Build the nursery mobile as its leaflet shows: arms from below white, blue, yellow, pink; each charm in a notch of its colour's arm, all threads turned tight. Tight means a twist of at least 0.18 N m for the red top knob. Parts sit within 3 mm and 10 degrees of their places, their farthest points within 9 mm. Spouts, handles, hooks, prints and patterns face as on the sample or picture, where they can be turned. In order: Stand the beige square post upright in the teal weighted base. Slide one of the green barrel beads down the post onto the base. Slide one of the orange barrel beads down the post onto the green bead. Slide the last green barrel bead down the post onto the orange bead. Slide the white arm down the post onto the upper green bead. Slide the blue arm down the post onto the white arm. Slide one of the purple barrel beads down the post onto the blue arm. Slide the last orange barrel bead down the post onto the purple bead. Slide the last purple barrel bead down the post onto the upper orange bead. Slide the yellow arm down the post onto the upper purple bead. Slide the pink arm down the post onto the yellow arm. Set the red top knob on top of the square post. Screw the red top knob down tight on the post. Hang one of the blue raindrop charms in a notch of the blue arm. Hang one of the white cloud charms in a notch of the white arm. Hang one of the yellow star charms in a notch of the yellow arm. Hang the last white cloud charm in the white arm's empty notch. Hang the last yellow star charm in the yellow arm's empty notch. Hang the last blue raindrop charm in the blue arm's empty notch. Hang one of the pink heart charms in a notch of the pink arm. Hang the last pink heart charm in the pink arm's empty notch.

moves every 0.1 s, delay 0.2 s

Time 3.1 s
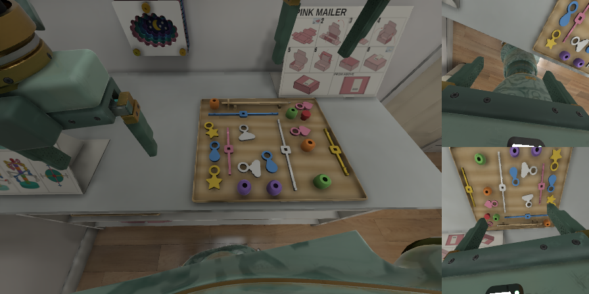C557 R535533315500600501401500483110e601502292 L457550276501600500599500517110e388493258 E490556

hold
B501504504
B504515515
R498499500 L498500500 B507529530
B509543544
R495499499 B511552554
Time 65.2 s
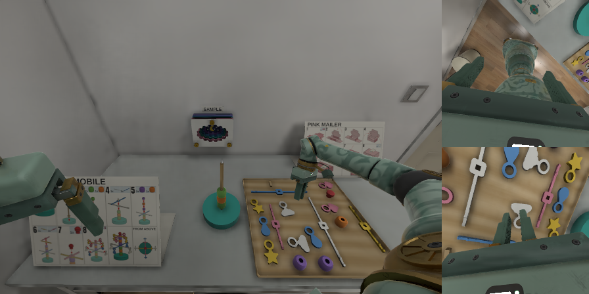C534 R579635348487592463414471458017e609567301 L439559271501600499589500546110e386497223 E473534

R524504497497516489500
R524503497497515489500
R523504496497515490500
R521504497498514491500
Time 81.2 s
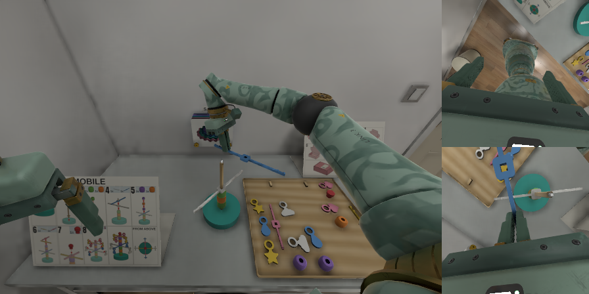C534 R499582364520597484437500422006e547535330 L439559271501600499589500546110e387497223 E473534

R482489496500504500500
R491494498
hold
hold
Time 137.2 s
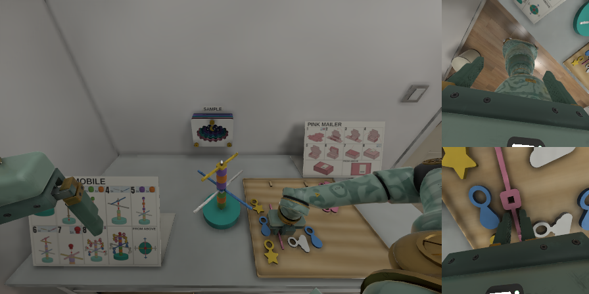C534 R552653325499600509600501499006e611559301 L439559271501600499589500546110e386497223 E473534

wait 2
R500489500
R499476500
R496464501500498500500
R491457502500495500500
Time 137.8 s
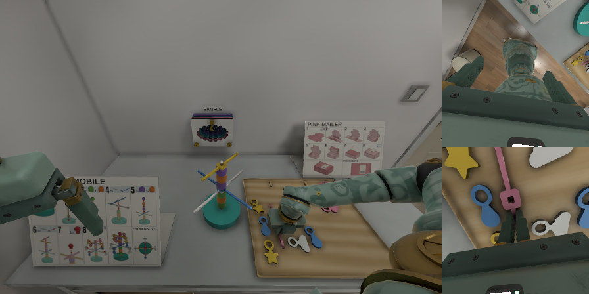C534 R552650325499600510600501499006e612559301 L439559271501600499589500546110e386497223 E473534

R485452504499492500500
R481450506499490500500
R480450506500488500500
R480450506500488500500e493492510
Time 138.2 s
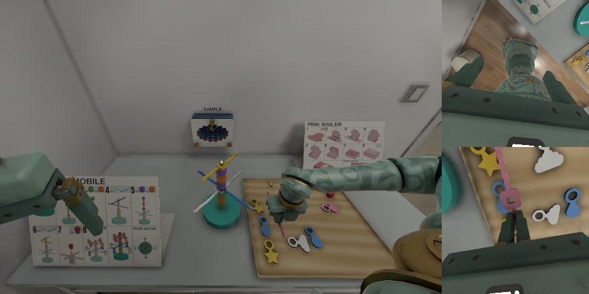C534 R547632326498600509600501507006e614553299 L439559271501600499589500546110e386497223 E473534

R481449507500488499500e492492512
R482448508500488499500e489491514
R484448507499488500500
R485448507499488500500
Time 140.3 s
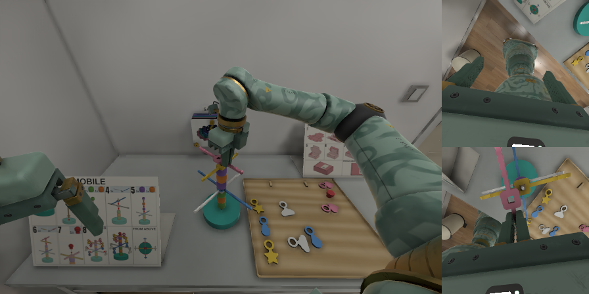C534 R501577337493600507568500573006e576540327 L439559271501600499589500546110e386497223 E473534

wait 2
R504500507
R507502515
R507506515
R504510509
R502511504
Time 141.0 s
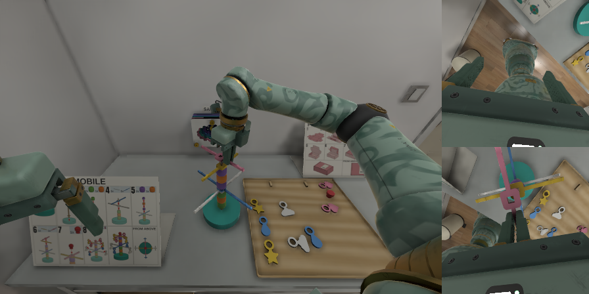C534 R503578341493600506568500573006e577540327 L439559271501600499589500546110e386497223 E473534

R500510500
R500510499
R500509499
R501509500500500501500
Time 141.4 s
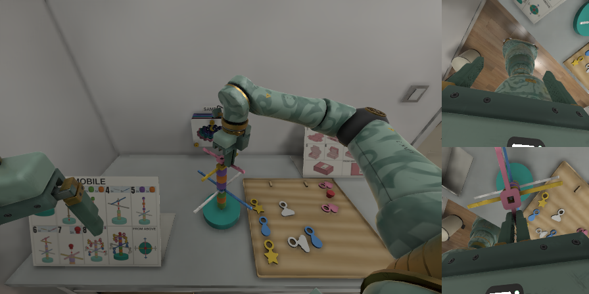C534 R504583343493600507568500573006e578543327 L439559271501600499589500546110e386497223 E473534

R501509500
hold
hold
R500500500
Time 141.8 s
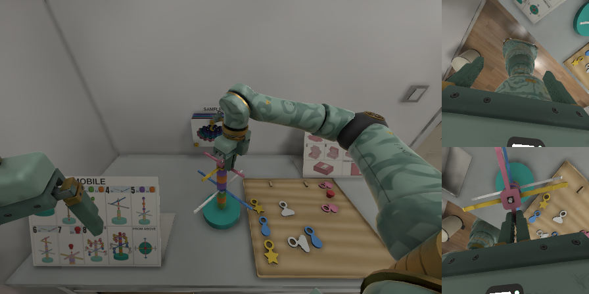C534 R504586343492599507568500573006e579545326 L439559271501600499589500546110e386497223 E473534

hold
hold
hold
R500500499500500500514
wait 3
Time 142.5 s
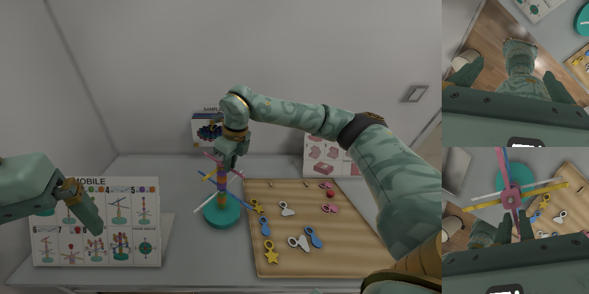C534 R504587343492600507568500573020e579545326 L439559271501600499589500546110e386497223 E473534

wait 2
R507491496
R514484495500499500500
R524491506500495500500
R531504521500490499500
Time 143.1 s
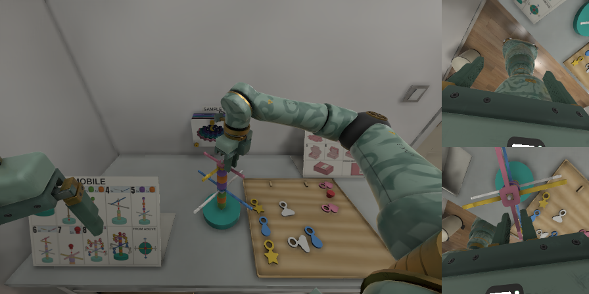C535 R506584342492599507568500573020e580545326 L439559271501600499589500546110e387497223 E473534

R534517530500487499500
R532524531500484499522
R529528527500482498500
R526528522500481498500
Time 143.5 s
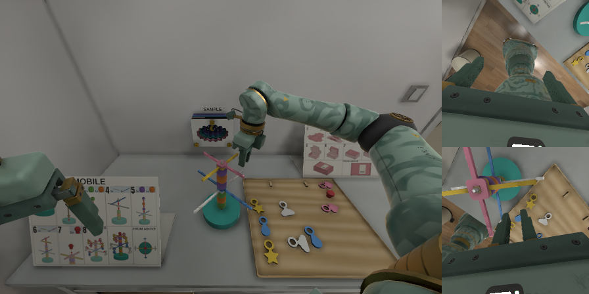C534 R520589352492600505554500584031e590545321 L439559271501600499589500546110e386497223 E473534

R525529520500481498500
R525529519500481498500
R524529518501481499500
R523529518501481499500
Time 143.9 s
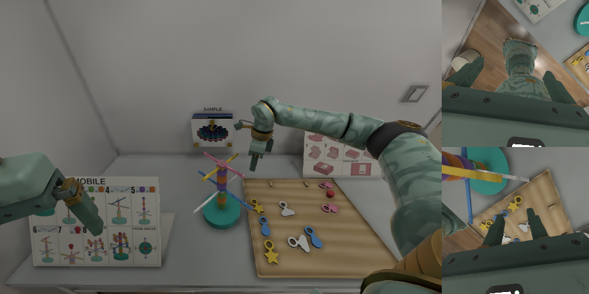C534 R531602362494600503528499596042e594548319 L439559271501600500589500546110e386497223 E473534

R523529517500480498500
R522529516500480498500
R521529515501481498500
R520529514501481499500
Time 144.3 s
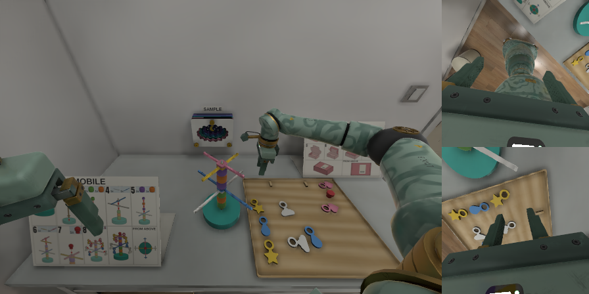C534 R540614369496600501499499600042e595551318 L439559271501600500589500546110e386497223 E473534

R520530512500481499500
R519529512500481498500
R517527511500482498500
R515523509501484499500
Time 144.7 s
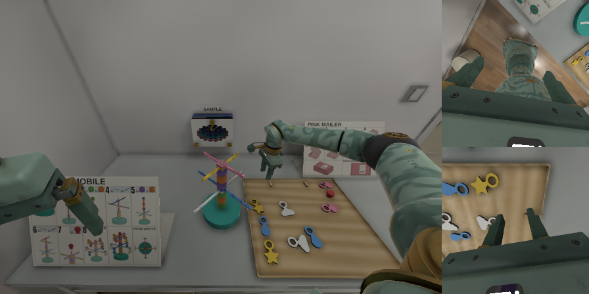C534 R549627375498600500472499596042e593555318 L439559271501600500589500546110e386497223 E473534

R512518506501488499500
R508512504500491499500
R503506502
hold
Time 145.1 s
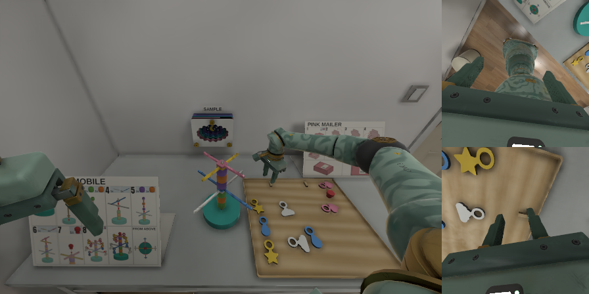C534 R554635378499600500455499590042e592557319 L439559271501600499589500546110e386497223 E473534

R500499500501500500500
hold
hold
R500500499 B500499499
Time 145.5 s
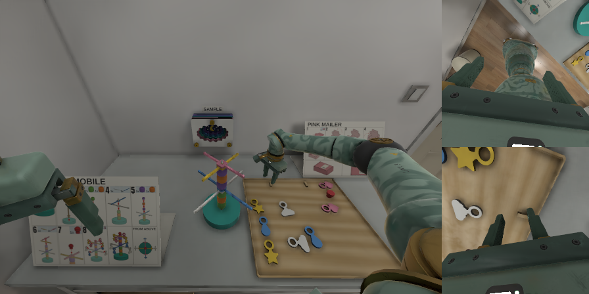C534 R554636378499600501453499588042e591558319 L439559271501600499589500546110e386497223 E473534

B499494494
B497485485
B495475474
B493467465
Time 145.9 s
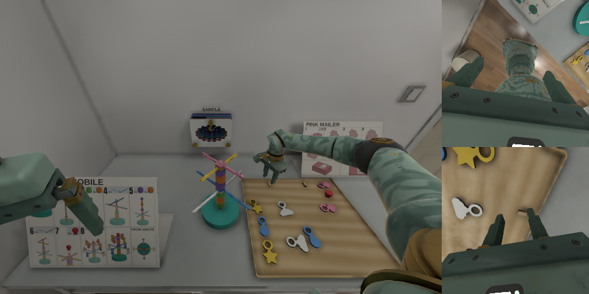C534 R555636378500600501453499588042e593558319 L439559271501600500589499546110e388497223 E473534

B492461459
B491458457
B492459457
B492462460
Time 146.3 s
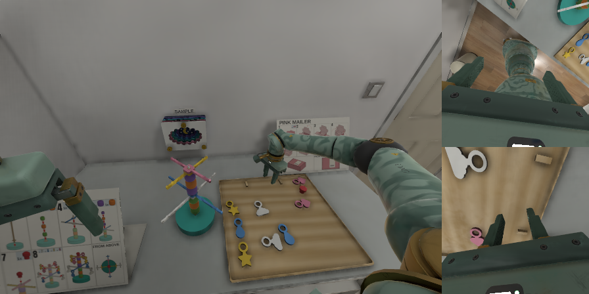C534 R554636378500600501453499588042e587558319 L439559271501600499589500546110e384497220 E473534

B494468467
B495477476
B498487486
hold
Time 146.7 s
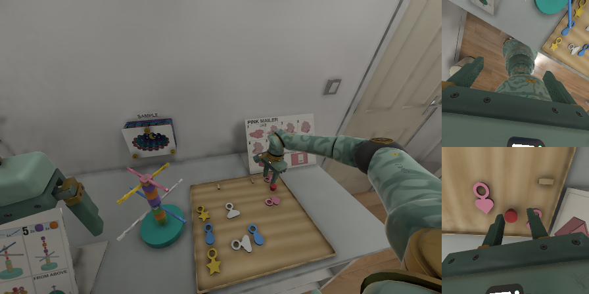C535 R554637378499600501453499588042e590558319 L438559271500600499589500546110e385497222 E473534

hold
hold
hold
hold
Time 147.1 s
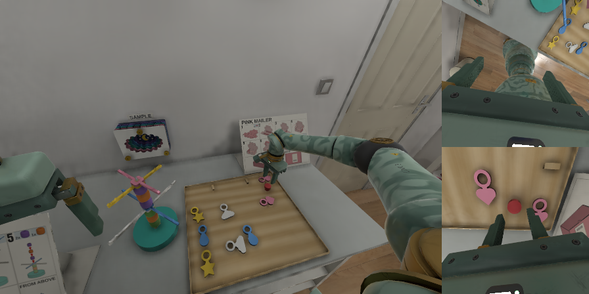C534 R554636378500600501453499588042e592558319 L439559271501600499589500546110e387497223 E473534

hold
hold
R500510499
R501521499
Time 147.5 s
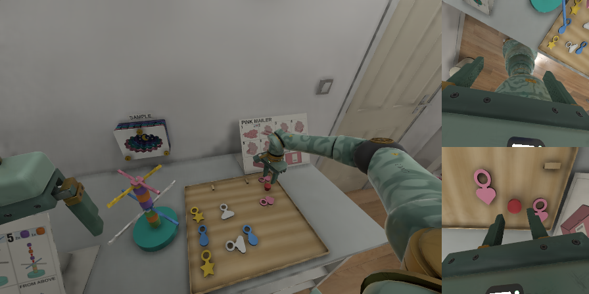C534 R554636378499600501453499588042e591558319 L439559271501600499589500546110e386497223 E473534

R501528499
R501528499
R501522499
R500515499
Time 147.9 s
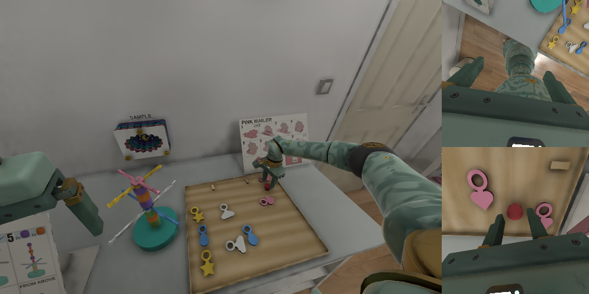C534 R554645378499600501453499588042e589562319 L439559271501600499589500546110e386497223 E473534

R500508499
hold
hold
R500499500500500500485
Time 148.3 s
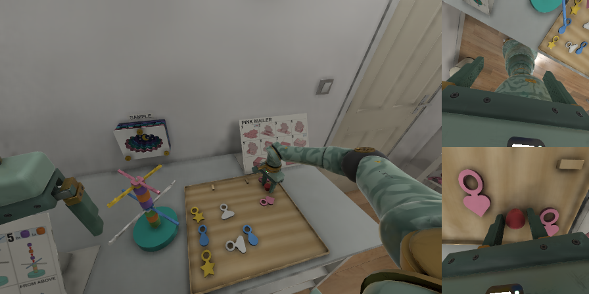C534 R554651378499600501453499588042e587565320 L439559271501600499589500546110e386497223 E473534

hold
hold
hold
hold
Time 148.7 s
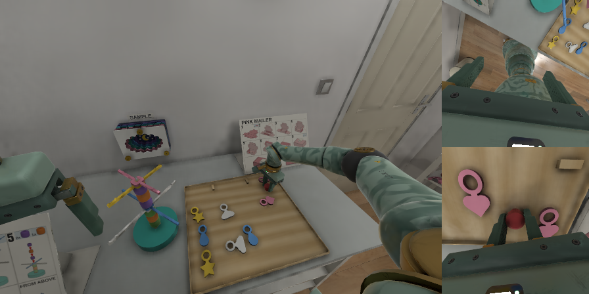C534 R554651378499600501453499588031e587565320 L439559271501600499589500546110e386497223 E473534

R500500499500500500495
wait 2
R500488500 L498501505504501500460
R498476499 L496502511508503500460
R488467495500497500500 L493502517512505500460
R477465490500492500500 L491503522515506500460
R465467486500488500500 L491504524517507500460
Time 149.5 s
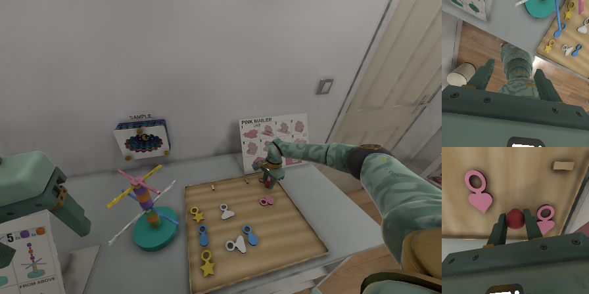C534 R552643377499600501452499588031e589561319 L437560275501600510591495542064e384500222 E473534

R457471483499486500500 L491503525518508501485
R454473482499484500500 L491502524519509501500
R454474482499484500500 L491502522519509501500
R453474482500484500500 L492501521518509502500
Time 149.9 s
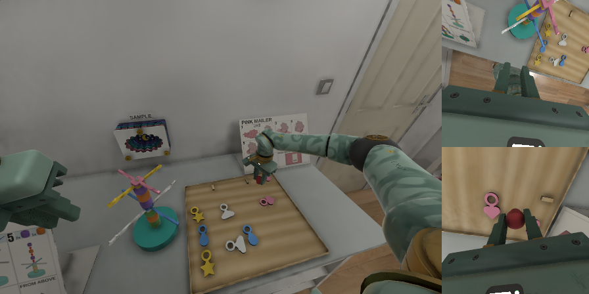C534 R536630371500600501435499576031e587556321 L433562286502594534595487529020e378508220 E473534

R453474482500485500500 L493501520518509503500
R454474482500485500500 L493500518518509503500
R454474482499484500500 L494500517517510503500
R454473482499484500500 L494499515517510503500
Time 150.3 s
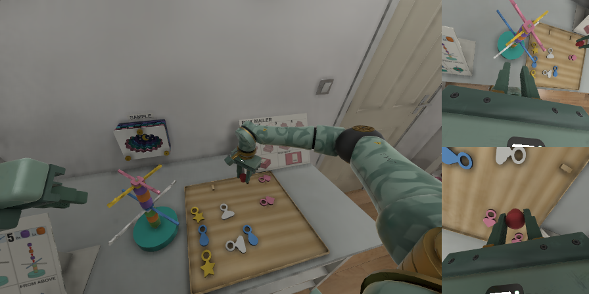C534 R516619363500600501420499560031e578552326 L430562294505582557598485512020e373517217 E473534

R454474482500484501500 L495499514517510504500
R454474482500485501500 L495499513517510505500
R454474482500485500500 L496499512517510505500
R454473483500484500500 L496498511516510506500
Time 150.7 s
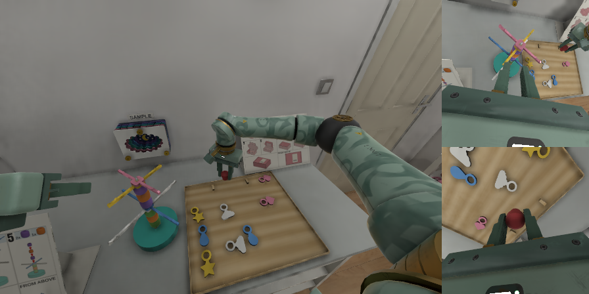C534 R496608355499600501408499539031e565547330 L428562301511567574599491494020e369527213 E473534

R453473482500484500500 L497498510516510506500
R454473482500485501500 L498499508516510507500
R454474482500485501500 L498499506516510507500
R454474483500484500500 L498499505516510508500
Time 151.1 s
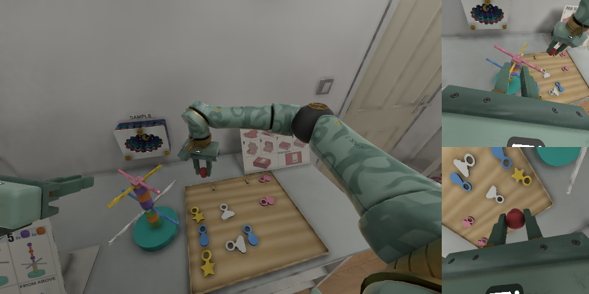C534 R477597348500600501401500517031e548540331 L427562305517550585598503478020e367536208 E473534

R454473482500484500500 L499499504515510508500
R454473482500484501500 L499500502515510509500
R455474483500485501500 L500501501515510509500
R458476484501486500500 L501503500514510509500
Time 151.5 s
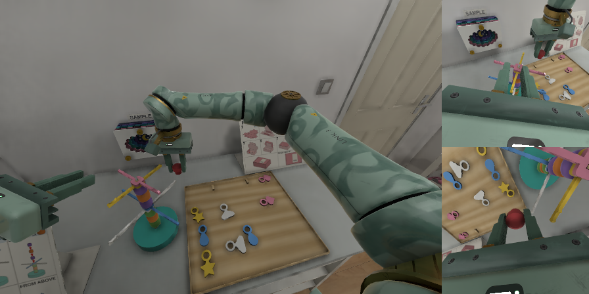C534 R459587341500600500400500496031e534534329 L427562307525535590593518468020e366541204 E473534

R463479486501488500500 L501503498514509510500
R472483489500491501500 L502505496514509510500
R481488492500493501500 L503506495514510510500
R491494496 L504507494514509511500
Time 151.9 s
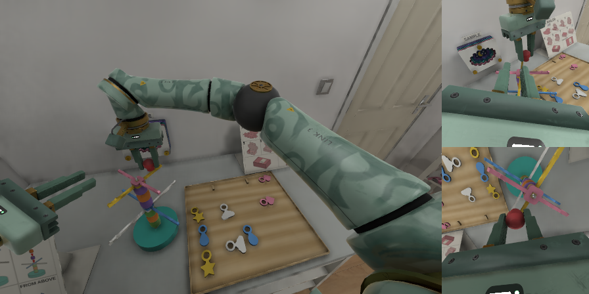C534 R443578335500600500403500477031e516528321 L427563306534520592584538461020e366548199 E473534

L504508493514509512500
L504508493513509512500
L503508493513509512500
L503509493513508512500
